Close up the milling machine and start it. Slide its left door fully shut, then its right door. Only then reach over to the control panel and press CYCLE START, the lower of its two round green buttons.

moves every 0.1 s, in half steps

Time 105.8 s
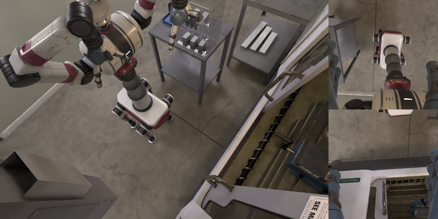C564 R429639362500600500564500577126t500425645i523574647m500574647r477574647e358612350 L500646408500600500436500423126t500576645i523426647m500426647r477426647e485609483

hold
E510494
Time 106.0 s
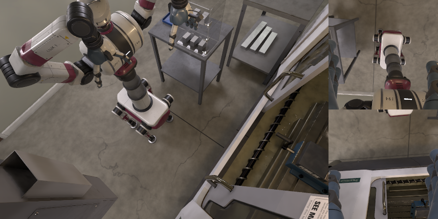C564 R429639362500600500564500577126t500425645i523574647m500574647r477574647e358612350 L500646408500600500436500423126t500576645i523426647m500426647r477426647e485609483

E535480
E568460
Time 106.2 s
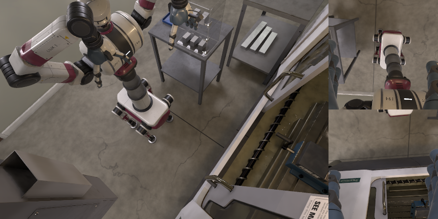C564 R429639362500600500564500577126t500425645i523574647m500574647r477574647e358612350 L500646408500600500436500423126t500576645i523426647m500426647r477426647e485609483

E597444
E612435
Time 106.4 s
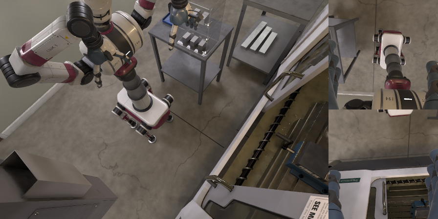C564 R429639362500600500564500577126t500425645i523574647m500574647r477574647e358612350 L500646408500600500436500423126t500576645i523426647m500426647r477426647e485609483

E607438
E583451
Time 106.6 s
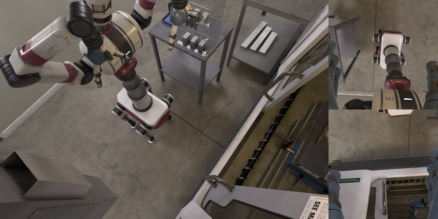C564 R429639362500600500564500577126t500425645i523574647m500574647r477574647e358612350 L500646408500600500436500423126t500576645i523426647m500426647r477426647e485609483

E549471
hold
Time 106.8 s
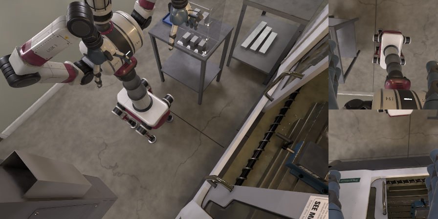C564 R429639362500600500564500577126t500425645i523574647m500574647r477574647e358612350 L500646408500600500436500423126t500576645i523426647m500426647r477426647e485609483

hold
hold
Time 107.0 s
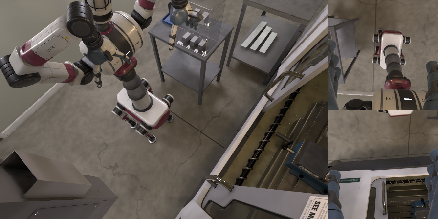C564 R429639362500600500564500577126t500425645i523574647m500574647r477574647e358612350 L500646408500600500436500423126t500576645i523426647m500426647r477426647e485609483

hold
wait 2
R508504494505502496500t500505500i500494500m500494500r500494500 L510506498494498501500t500494500i500506500m500506500r500506500
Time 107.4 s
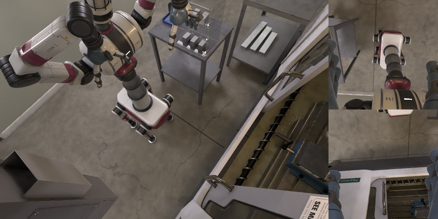C564 R429639362500600500564500577126t500425645i523574647m500574647r477574647e358612350 L500646408500600500436500423126t500576645i523426647m500426647r477426647e485609483

R518510487513502490500t500512500i500488500m500488500r500488500 L523512496486496502500t500488500i500512500m500512500r500512500
R536518477525506482500i500489500m500489500r500489500 L545524493474492505500t500488500i500512500m500512500r500512500
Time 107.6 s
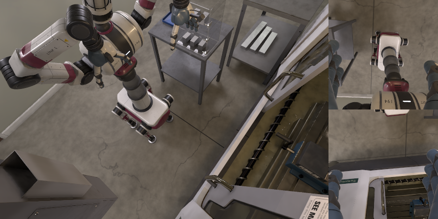C564 R431639361503600504564495577119t500430646i523567647m500567647r477567647e357613348 L502648407500600495438496422120t500570645i523432647m500432647r477432647e486609486

R555528466534510474500t500509499i500490499m500490499r500490499 L565534488463488506500t500490500i500511500m500511500r500511500
R575540453544516467500t500507499i500489499m500489499r500489499 L587546483450482507500t500493500i500511500m500511500r500511500e559546577
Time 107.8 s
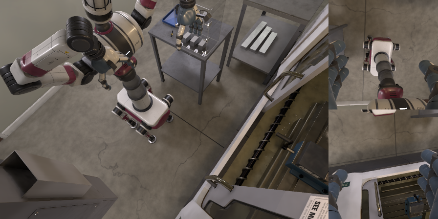C564 R437642358513598516566480573106t500436645i523560647m500560647r477560647e357617343 L508651406498598482441484421106t500563645i523440647m500440647r477440647e491612491

R587548445553522461500t500506500i500489500m500489500r500489500 L599554482441478509500t500494500i500511500m500511500r500511500e568562588
R595554438554530460500t500506500i500488500m500488500r500488500 L606560481438474508500t500494500i500511500m500511500r500511500e564570588
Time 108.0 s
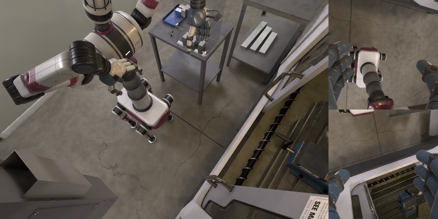C564 R446647353527591532567458562096t500440645i523553646m500553646r477553646e357624336 L518657403496593462448466422096t500560646i523447647m500447647r477447647e498618500

R596556435553536461500t500507500i500487500m500487500r500487500 L607560480440472507500t500493500i500511500m500511500r500511500e555574578
R595558433553540461500t500509500i500488500m500488500r500488500 L606560481443472506500t500492499i500511500m500511500r500511500e549574566
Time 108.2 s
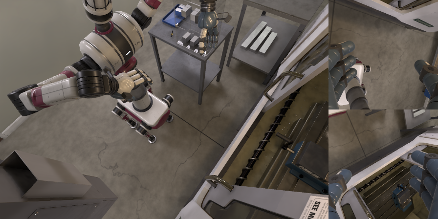C564 R454651348539582542567443548088t500442645i523548647m500548647r477548647e356632329 L527661401498585447455452425088t500557646i523451647m500451647r477451647e504626508

R594560431552542464500t500509500i500489500m500489500r500489500 L606562483449470503500t500491499i500511500m500511500r500511500e541570552
R591562429551546468500t500510500i500495500m500495500r500495500 L606562487455468498500t500490500i500511500m500511500r500511500e532560536
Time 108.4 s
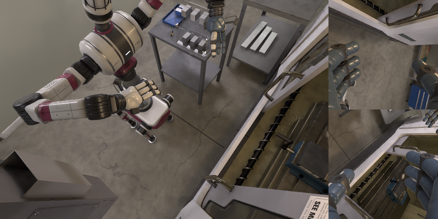C564 R467659339560563550562425521074t500448645i523539647m500539647r477539647e356640324 L541669398504570429466434433075t500552645i523460647m500460647r477460647e509633513

R588562428552546470500t500510500i500496500m500496500r500496500 L605562490463468495500t500490500i500505500m500505500r500505500e527550521
R583562425554548469500t500511499 L605562494471468489500t500490500i500504500m500504500r500504500
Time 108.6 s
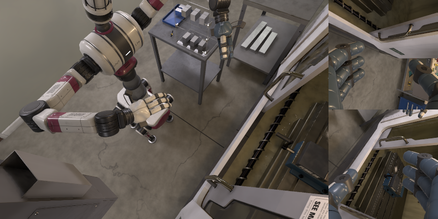C564 R477665332573547549556417496066t500453645i523537647m500537647r477537647e357648320 L552675397513560421472426439064t500547645i523465647m500465647r477465647e512639515

R579562423554548469500t500501500i500499500m500499500r500499500 L605562499479468483500t500490500
R573562419555548471500t500507499i500495499m500495499r500495499 L605562505489470476500t500498499i500503499m500503499r500503499
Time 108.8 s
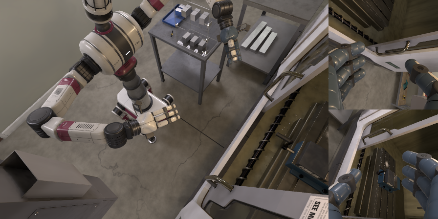C564 R486671323585529543544415471060t500458645i523536647m500536647r477536647e359656316 L564682397525553419475423442058t500541645i523466647m500466647r477466647e513641514

R570560416556546473500t500503500i500499500m500499500r500499500 L603562510499472470500t500488498i500508498m500508498r500508498
R564560414557546476500t500505500 L595558516506474464500t500498500i500501500m500501500r500501500
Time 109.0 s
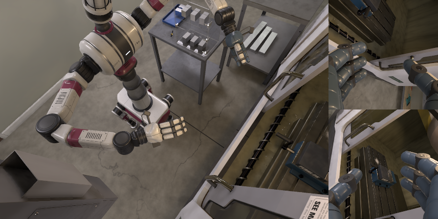C564 R493676314594513533529420448056t500460645i523534646m500534646r477534646e362667313 L575688398538549421473425440052t500538645i523469646m500469646r477469646e513638509

R558558410558546478500t500507499i500498500m500498500r500498500 L590550519511476460500t500487498i500505499m500505499r500505499
R551554409557548481500t500502500i500501500m500501500r500501500 L590548525515478456500t500500501i500497501m500497501r500497501e466446346
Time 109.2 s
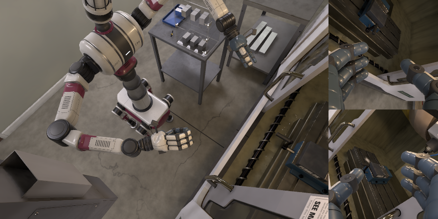C564 R500682305598500519514431429054t500462645i523534646m500534646r477534646e365678312 L584694399550545426468431435047t500534644i523470646m500470646r477470646e510630496

R544550408559548485500 L597552531520480452500e475484338
R537546411559550489500 L602556537524480445500t500503501
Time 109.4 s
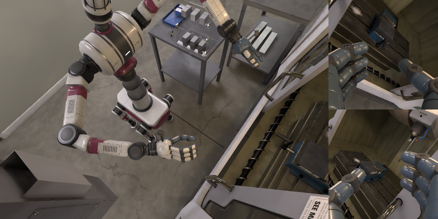C564 R505687295600493501497447415053t500463645i523534646m500534646r477534646e369690312 L594700403562540433462441429046t500533645i523469646m500469646r477469646e508629481

R531540414557552494500 L602554537526482440500i500498500m500498500r500498500
R521536416554554498500 L600554536529484437500
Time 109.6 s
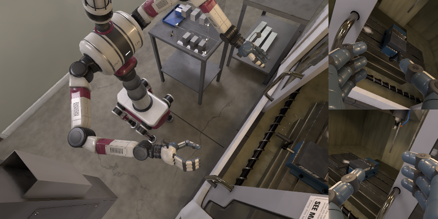C564 R508692285598493482480466408054t500463645i523535646m500535646r477535646e374702315 L605706407573532440455456422049t500534645i523468647m500468647r477468647e508634466

R518530422553554500500e561578534 L598554537529486437500
R512524435546550504500e557538525 L586550536527490442500
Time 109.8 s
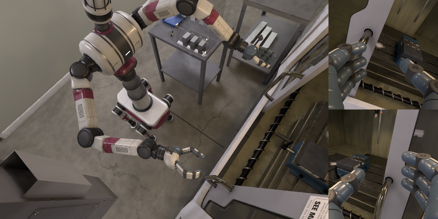C564 R509695278594497467467479408054t500463645i523535646m500535646r477535646e380710318 L613710410580524445452471418049t500534645i523467647m500467647r477467647e511646456

R508514450537544503500e550508515 L570542530523492453500
R505506467525532502500e536494508 L546528519516494467500
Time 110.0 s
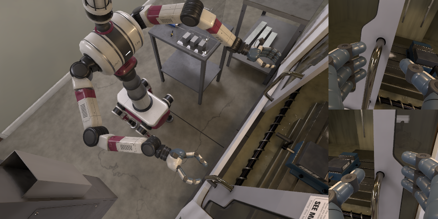C564 R510698270586507449450495414054t500463645i523535646m500535646r477535646e385711319 L624715415585510449450491414049t500534645i523467646m500467646r477467646e514658452

R502500479513520501500e525488502 L526516510510496478500
R500500491506510499500 L511508504505498487500
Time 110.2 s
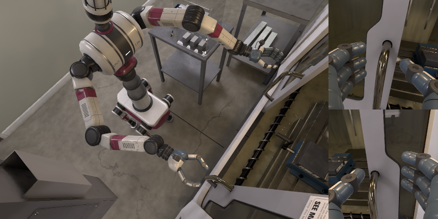C564 R510698268582510443443499418054t500463645i523535646m500535646r477535646e387710320 L627717416587505450450498413049t500534645i523467646m500467646r477467646e516664451

hold
hold
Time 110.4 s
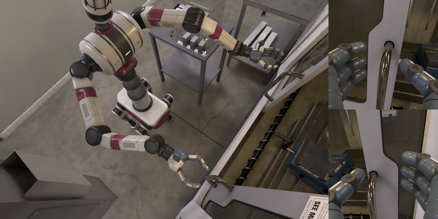C564 R510698267581510442442500419054t500463645i523535646m500535646r477535646e388710320 L628718416587503451451500413049t500534645i523467646m500467646r477467646e516665451

hold
hold
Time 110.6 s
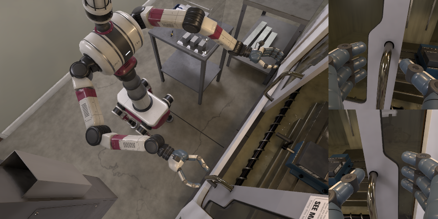C564 R510698267581510442442500419054t500463645i523535646m500535646r477535646e388710320 L628718416587503451451500413049t500534645i523467646m500467646r477467646e516665451

R502500499 L502500499
R502502499 L500502500
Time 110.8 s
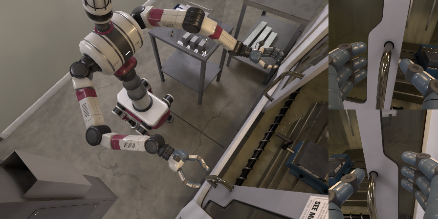C564 R510698267581510442442500419054t500463645i523535646m500535646r477535646e388710320 L628717416587503451451500413049t500534645i523467646m500467646r477467646e516665451

R500508500e497490493 L500508500e506502513
R500518500e492488488 L500518500e510510522
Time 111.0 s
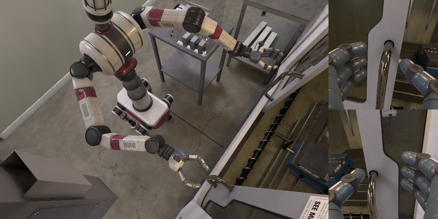C564 R511699267581510442442500419054t500463645i523535646m500535646r477535646e388709319 L628718416587503451451500413049t500534645i523467646m500467646r477467646e516665452

R500526500e492498488 L501526502e511520524
R500536500501500502500e493508490 L500536500e510528522
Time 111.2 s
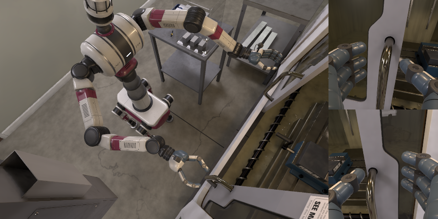C564 R511703267581510442442500419054t500463645i523535646m500535646r477535646e387709318 L628722416587503451451500413049t500534645i523467646m500467646r477467646e517668454

R500544500e493514490 L500544500e510536522
R499552498e493522490 L502552499e511544519
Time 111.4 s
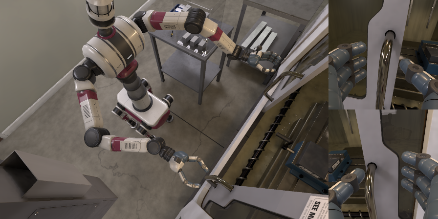C564 R510707267581511442442500419054t500463645i523535646m500535646r477535646e386710317 L628726416587503451451500413049t500534645i523467646m500467646r477467646e518671457

R500556500e496528491 L502556499e512546517
R502548499e499528492 L502550499501500502500e510540513
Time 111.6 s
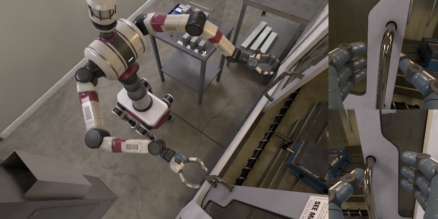C564 R511714267581511442442500419054t500463645i523535646m500535646r477535646e386714316 L628733416587503451451500413049t500534645i523467646m500467646r477467646e520677458

R502544499e499528492 L500544500e509534509
R500544500e498528490 L500544500e510536508
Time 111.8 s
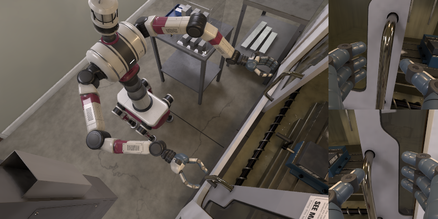C564 R511719267581511442442500419054t500463645i523535646m500535646r477535646e386717315 L628738416587504451451500413049t500534645i523467646m500467646r477467646e521680459

R500548500e498532490 L500546500e510538508
R501544497501500502500e500532489 L500546500e511536506
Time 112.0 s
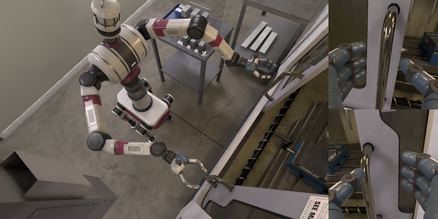C564 R511724267581511442442500419054t500463645i523535646m500535646r477535646e385720314 L628743416587504451451500413049t500534645i523467646m500467646r477467646e522684460

R502542499e500532489 L500542500e511532506
R502540499e499530487 L502540499e513532505
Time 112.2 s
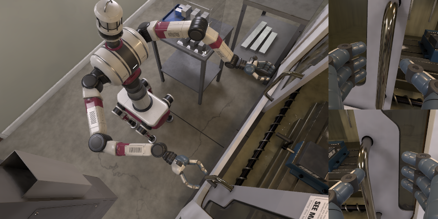C564 R511728267581512442442500419054t500463645i523535646m500535646r477535646e385724313 L628748416587504451451500413049t500534645i523467646m500467646r477467646e523688461

R501546497e498534486 L502548499501500502500e515534504
R501552497e500538485 L502552499e517536503
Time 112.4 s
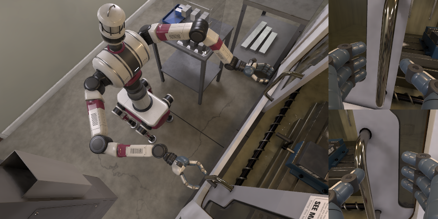C564 R511734267581512442442500419054t500463645i523535646m500535646r477535646e385727312 L628753416587505451451500413049t500534645i523467646m500467646r477467646e524692461

R502550499e499536483 L502548499e517532503
R500546500501500502500e499536483 L500546500e519532503
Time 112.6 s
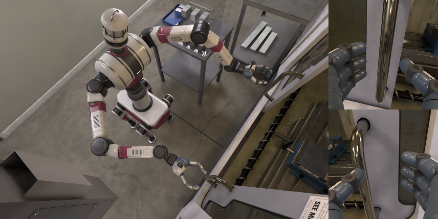C564 R511739267581512442442500419054t500463645i523535646m500535646r477535646e385731310 L628758416587505451451500413049t500534645i523467646m500467646r477467646e526695461

R500544500e499536483 L500544500e519530503
R502540499e501534482 L502542499500502500500e519526503
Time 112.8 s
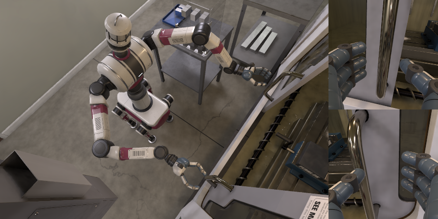C564 R511743267580513442441500419054t500463645i523535646m500535646r477535646e385735308 L628763416587505451451500413049t500534645i523467646m500467646r477467646e528699462

R502544499e500536480 L502542499e520528504
R502546499e500538480 L500544500e521528504
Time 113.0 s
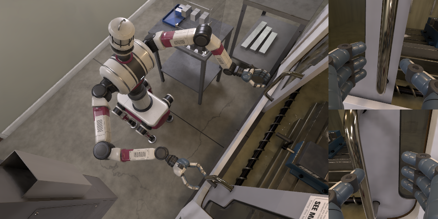C564 R511747267580513442442500419054t500463645i523535646m500535646r477535646e385739306 L628766416587505451451500413049t500534645i523467646m500467646r477467646e530702462

R500542500e499536478 L500542500500500500500e522526505
R500542500e499536478 L500542500e522528505
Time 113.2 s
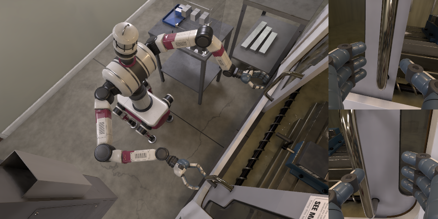C564 R511753267580513442442500419054t500463645i523535646m500535646r477535646e385743304 L628772416587506451451500413049t500534645i523467646m500467646r477467646e533704462

R500540500e499534478 L500540500e522528505
R500536500e499534478 L500538500e523526507
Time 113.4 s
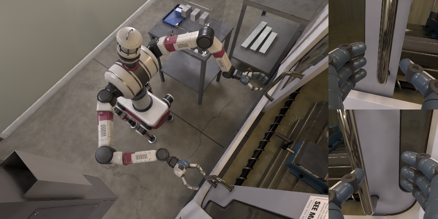C564 R511756267580513442442500419054t500463645i523535646m500535646r477535646e385746301 L628775416587506451451500413049t500534645i523467646m500467646r477467646e535707463

R500536500e499534478 L500536500e522526510
R500534500e499532478 L500534500e523526512
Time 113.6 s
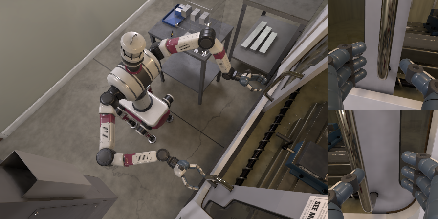C564 R511761267580513442442500419054t500463645i523535646m500535646r477535646e385750299 L628780416587506451451500413049t500534645i523467646m500467646r477467646e537710464

R500530500499500498500e499528478 L500530500e522524514
R498524501e499526478 L500526500499500498500e521522517
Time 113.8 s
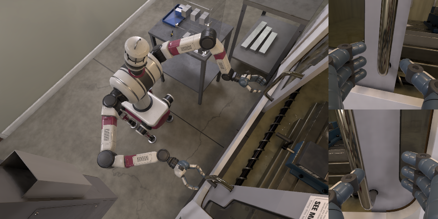C564 R511764267581512442442500419054t500463645i523535646m500535646r477535646e385753297 L628783416587506451451500413049t500534645i523467646m500467646r477467646e539712465

R499514503499500498500e499524478 L500516500e517518519
R496506502499500498500e498510486 L500506500497500497500e512512521
